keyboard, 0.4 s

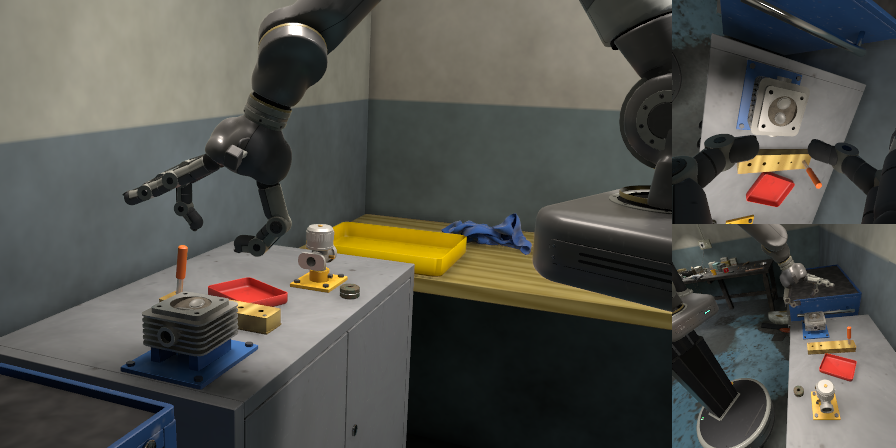R -160 248 990, -38 92 7, -90 -38 19, 50, tips 0 -38 159, 30 122 159, 0 35 161, -30 124 157. Camera 436, 0 22 97, 100 -2 0

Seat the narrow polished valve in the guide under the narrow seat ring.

> d3 r3 j1 x1
